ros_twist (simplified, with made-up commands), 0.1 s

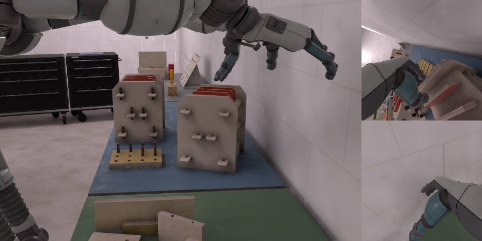R 905 -432 455, 48 50 -72, 72 -69 0, 119, tips 21 -14 152, 34 129 154, 9 130 155. L 835 242 332, -49 11 -87, -34 -94 7, 42, tips 21 -27 153, 34 -89 155, 9 -89 154. Base. Camera 566 -1281 565, 7 96 -26, 100 -7 -1

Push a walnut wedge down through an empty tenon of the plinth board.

right_twist: {linear: {x: 0.000, y: 0.000, z: 0.000}, angular: {x: 0.00, y: 0.00, z: 0.00}}
right_gripper: {position: 0.119}
right_thumb: {thumb_x: 0.000, thumb_y: 0.000, thumb_z: 0.000}
right_index: {index_x: 0.000, index_y: 0.000, index_z: 0.000}
right_middle: {middle_x: 0.000, middle_y: 0.000, middle_z: 0.000}
left_twist: {linear: {x: 0.000, y: 0.000, z: 0.000}, angular: {x: 0.00, y: 0.00, z: 0.00}}
left_gripper: {position: 0.042}
left_thumb: {thumb_x: 0.000, thumb_y: 0.000, thumb_z: 0.000}
left_index: {index_x: 0.000, index_y: 0.000, index_z: 0.000}
left_middle: {middle_x: 0.000, middle_y: 0.000, middle_z: 0.000}
cmd_vel: {linear: {x: -0.059, y: -0.123}, angular: {z: 0.00}}
